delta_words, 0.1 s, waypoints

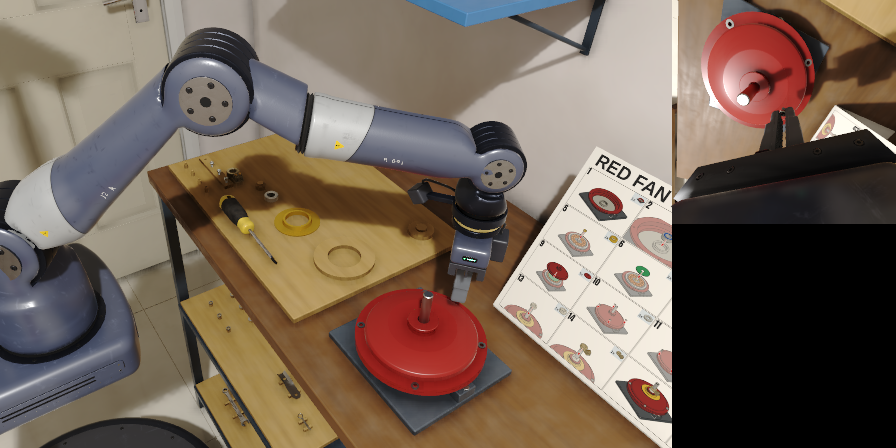R 198 594 608, -1 100 0, 27 0 96, 8. Base. Camera 715, 2 62 79, 100 -3 0

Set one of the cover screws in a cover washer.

R right 30 down 15 near 30 cw 2 close 8 B500500500
